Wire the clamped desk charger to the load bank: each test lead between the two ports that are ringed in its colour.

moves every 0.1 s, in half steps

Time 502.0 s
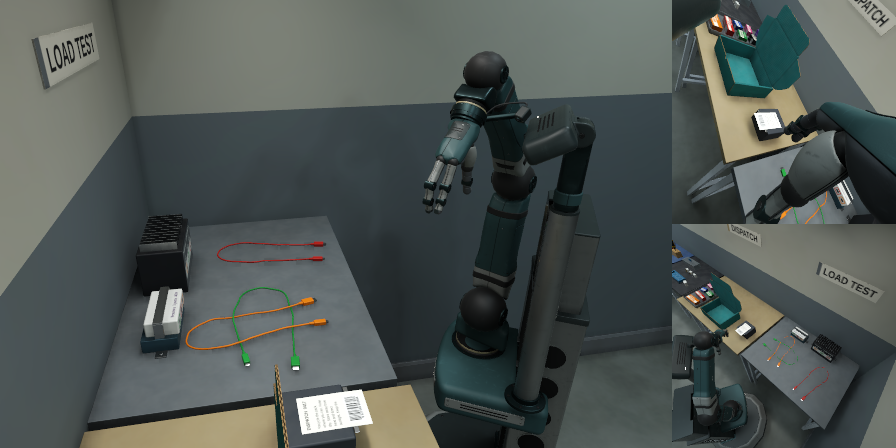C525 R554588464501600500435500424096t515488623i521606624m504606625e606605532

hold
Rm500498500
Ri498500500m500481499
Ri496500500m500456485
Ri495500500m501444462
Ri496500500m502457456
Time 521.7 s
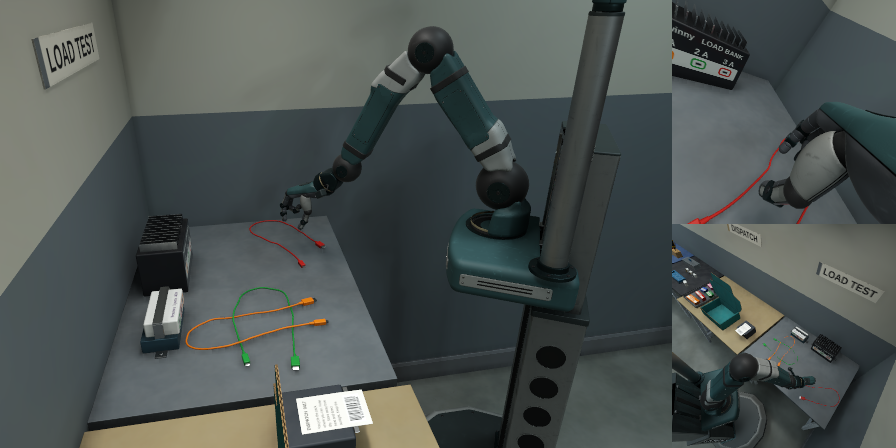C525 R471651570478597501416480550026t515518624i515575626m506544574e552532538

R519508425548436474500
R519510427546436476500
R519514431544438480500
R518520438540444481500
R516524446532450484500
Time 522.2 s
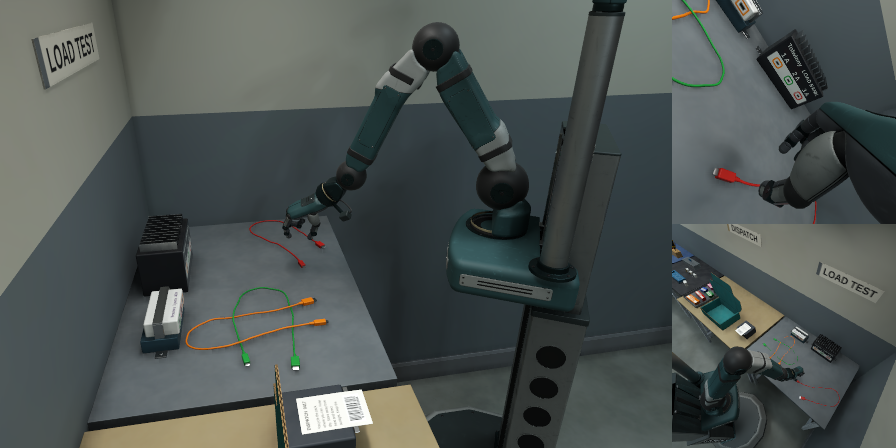C525 R476654554488594533401491490026t515518624i515575626m506544574e553530531

R512520456526462489500
R508514468517474493500
R504508483509486496500
hold
hold
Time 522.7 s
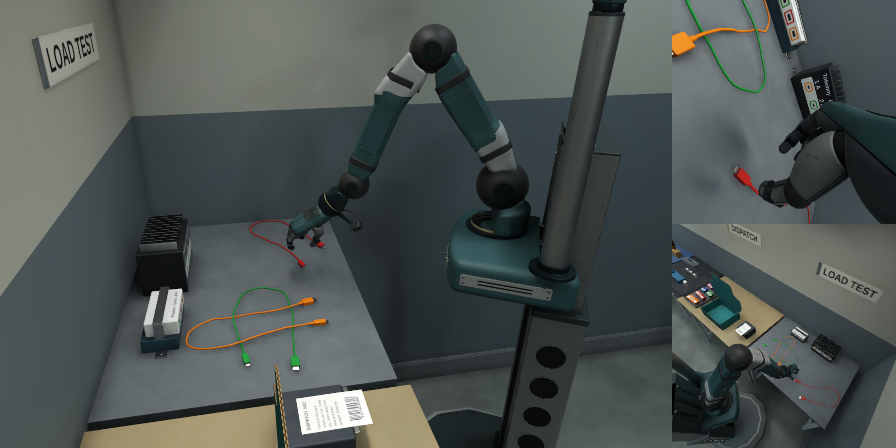C525 R478657548485589543405499469026t515518624i515575626m506544574e552530528

hold
R498518510500502500500t501505500i500494500
R495536519
R493548525502504499500t500505500
R493548525t500504500
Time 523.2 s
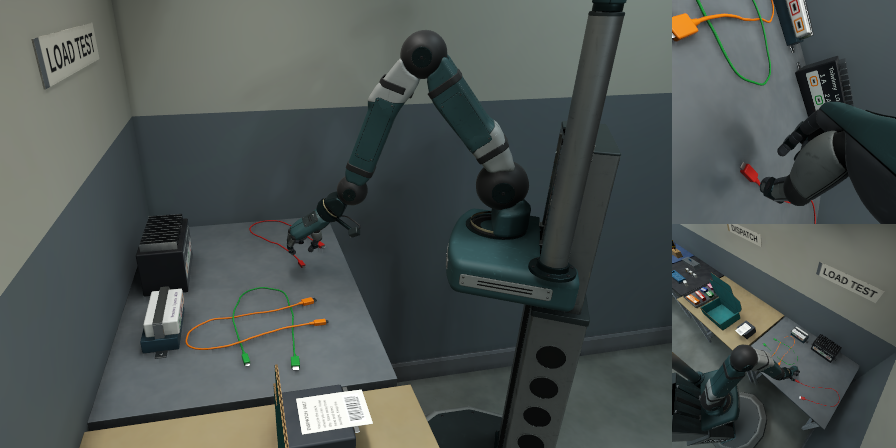C525 R477663551486589544405500470019t515522624i515570626m506543574e546534531

R495544519503502501500i500495499
R497536514t501511498i502487497m500500498
R498530510t500503499i500496499m499500500
R499526507t500499501i500504501m500500501
R500516504500500500500t499495501
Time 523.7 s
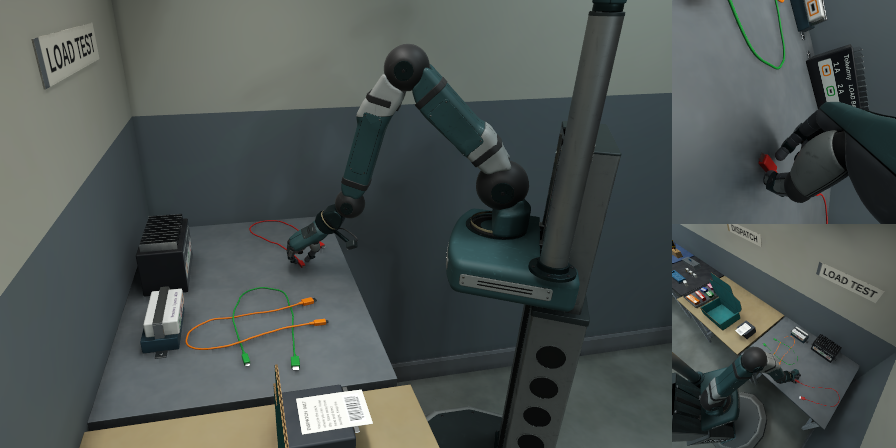C525 R476672554487588545404500471010t516528623i516563624m506543574e539541534

Ri499505501
R501500502t500499500
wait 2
R500500500
Rt500505500i500495500
hold
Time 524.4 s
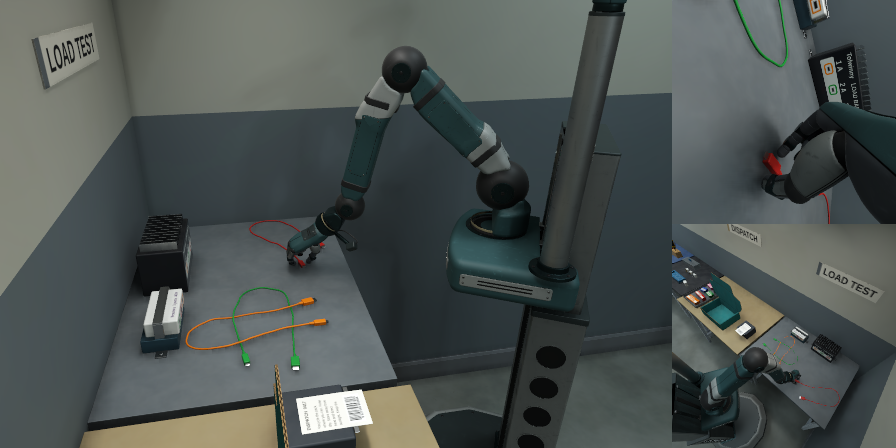C525 R476673554487588545404500472015t515526624i515568626m506544575e538542534

Rt500505500i500494500
Rt500504500i500494500
Rt500504500i501494500
Ri501494500
R500502500t500504500i501493500
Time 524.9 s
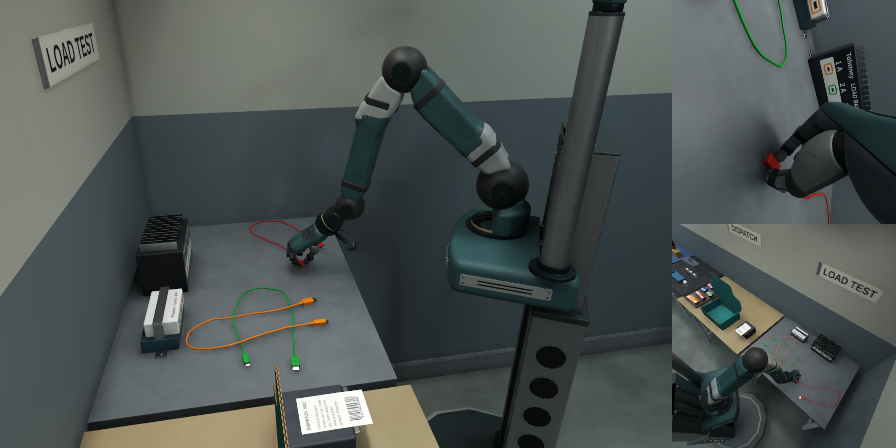C525 R476673554487588545404500472004t515532624i516560626m506544575e538542534

Rt500504500i501493499
Rt500503499i501495498m500500499
Rt500506498i501492497m500500497
Ri501493497
Rt501508498i502491498m500500497
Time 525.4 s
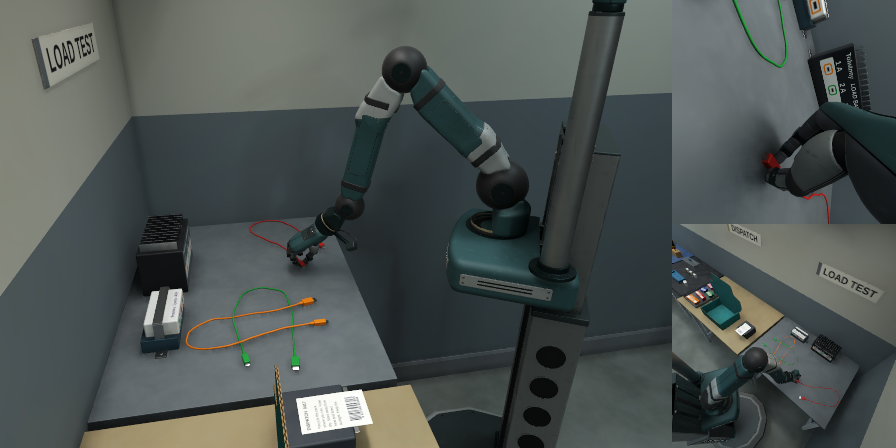C525 R476673554486588545404500471002t515533624i516558626m506544572e538542534

Rm500500497
Rm500500497
hold
Ri501492497m500500497
hold
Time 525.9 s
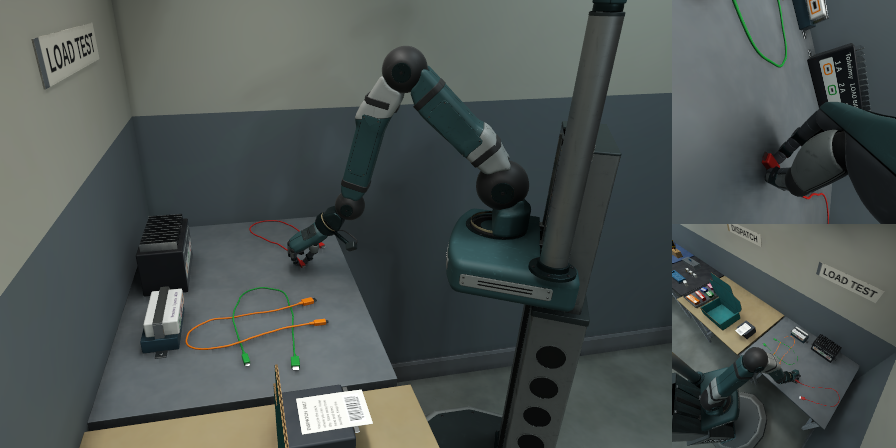C525 R476673554486588545404500472002t515534624i516557626m506544568e538542534

hold
Rm500500497
hold
hold
R501490502
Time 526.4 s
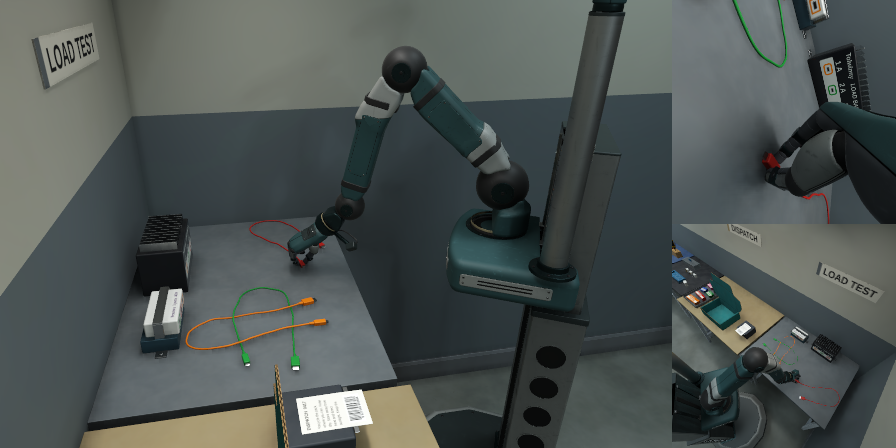C525 R476673554486588545404500472002t515534624i516557626m506544565e538542534

R500478500497502499500
R491472493493504499500t501506499i501493498m500501500
R482478484486510497500t501504499i501495498m500500501
R465484473475518497500m500500502
R452492462467526494500t500505499
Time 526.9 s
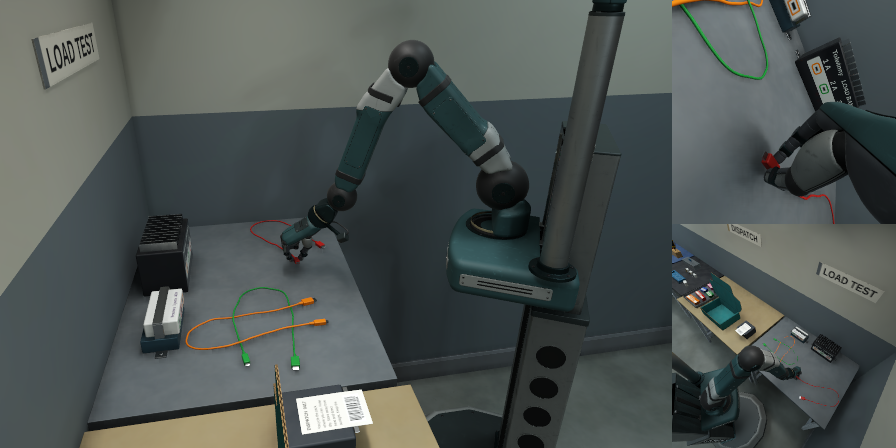C525 R471668550492594534402499481003t516533625i517557626m506544566e541539532

R437496457461532495500i500495499m500500502
R426498462461536495500
R412498480464538498500
R404498499469538498500t501506498i501493498
R402500508470538500500t501507498m500500499
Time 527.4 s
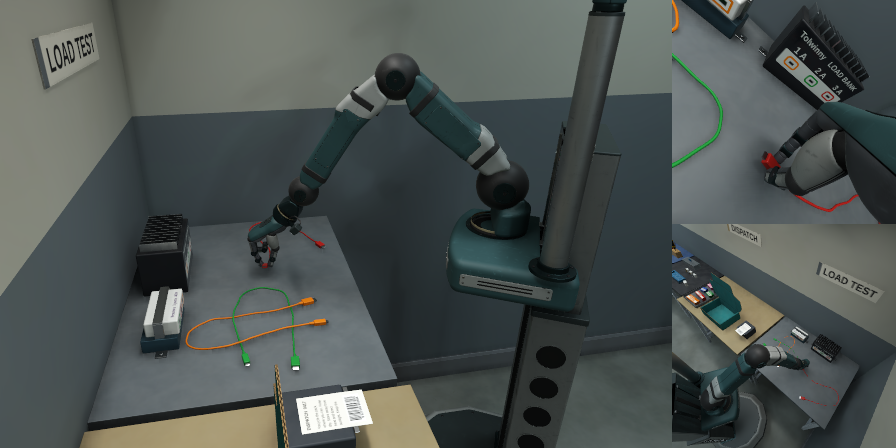C525 R450668544502600504401502514002t516534625i516558626m507544567e534545531

R407502511472538501500i501492498
R422506511476536504500t500507498i501491497m500500498
R437508511478532505500
R446510510483528505500m500500498
R449512508483526505500i501493498
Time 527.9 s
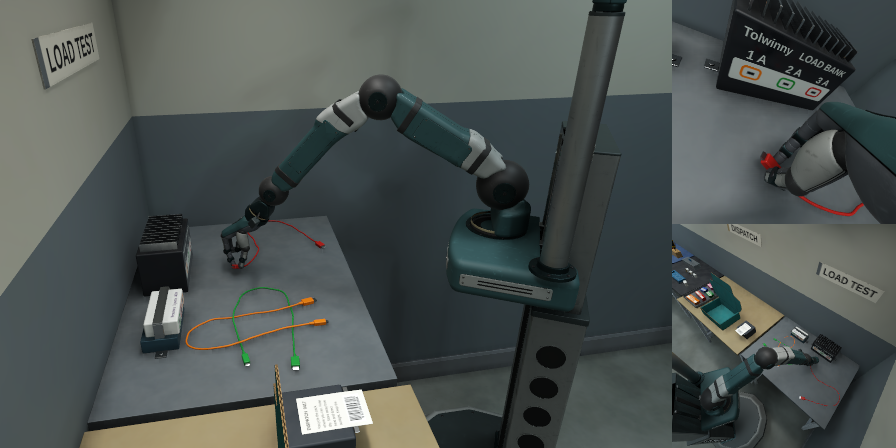C525 R432670545498599483409506541002t516533625i516557626m507544565e525557533

R456514508484522504500
R464512506486520504500t500507498
R478508505t500505499i501495498m500500501
Rm500500502
hold
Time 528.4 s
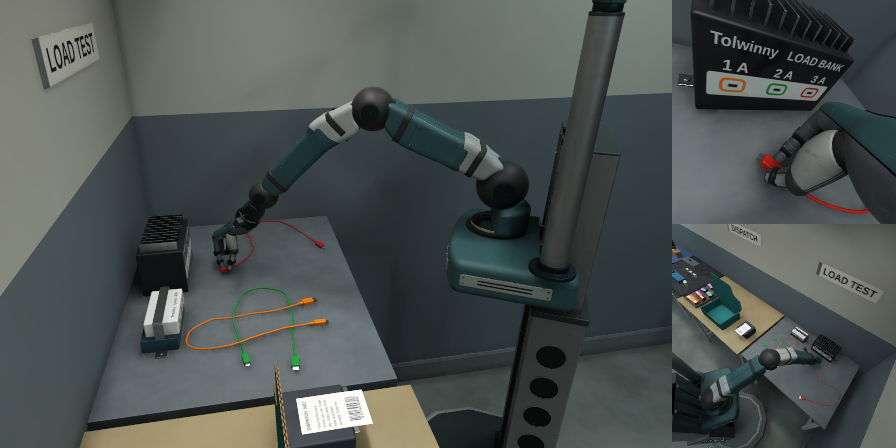C525 R425672546494597476414508551003t516533625i516557626m507544566e522563534

R500498500500500500500m500500502
hold
hold
Rt500504499i501496499
Rt500501500i500499500
Rt500499500i500501500
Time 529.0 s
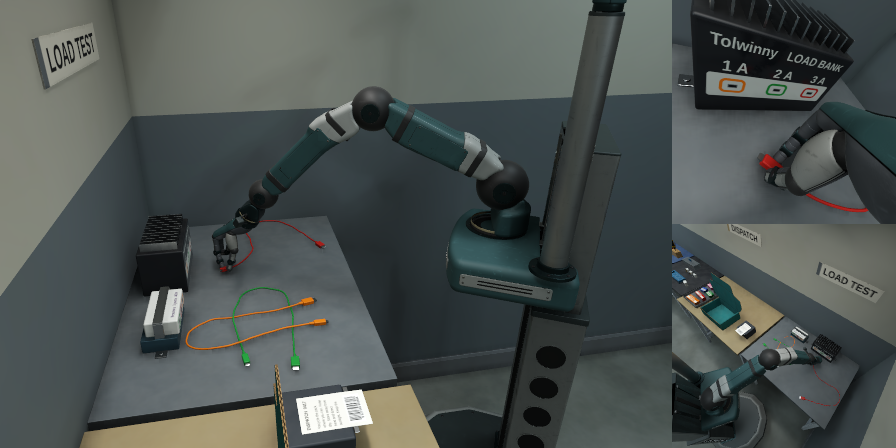C525 R425672546494597476414508551003t516533625i516558626m507544567e522563534

Rt500497500i499503500
Rt500495500i499505500
Rt500484499i499518499m500500502
Rt500487499i500516499m500499504
Ri500511499m500499505
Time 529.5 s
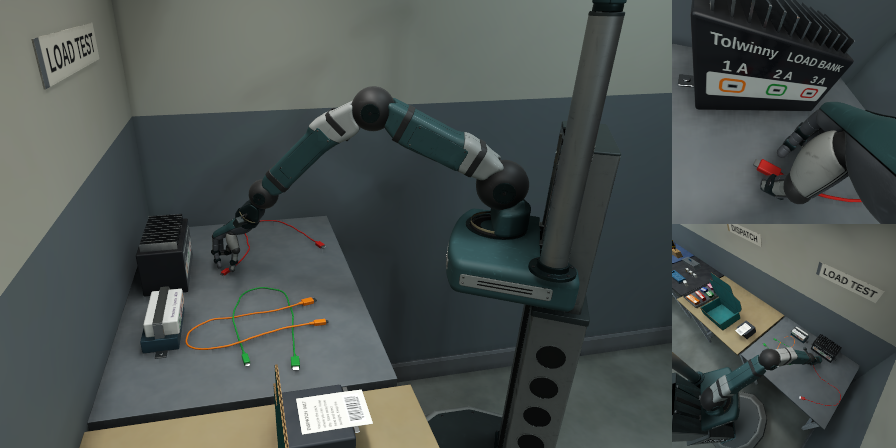C525 R425672546494597476414508551022t516521624i515572625m507544569e522563534

Rt500498500m500500504
Rm500500503
R500496500
R502478504
R503454507
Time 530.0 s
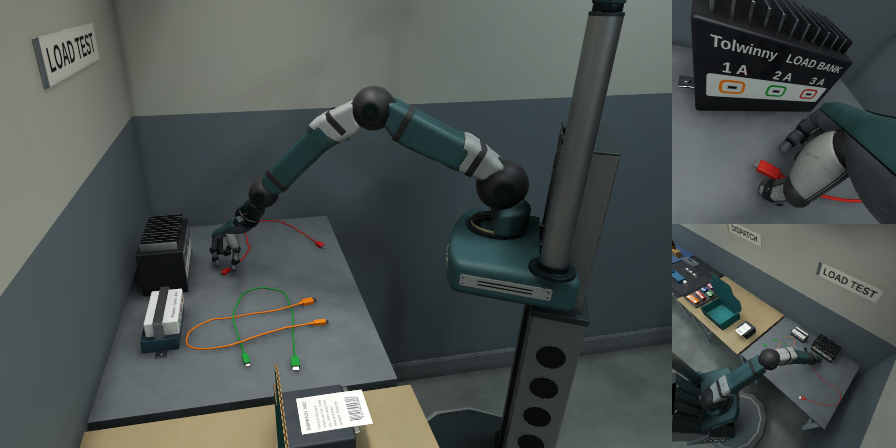C525 R425670546494597476414508551026t515519624i515575625m507543574e522562534

R502432510
R502422510500502500500
R502430510
R503448507
R502472504
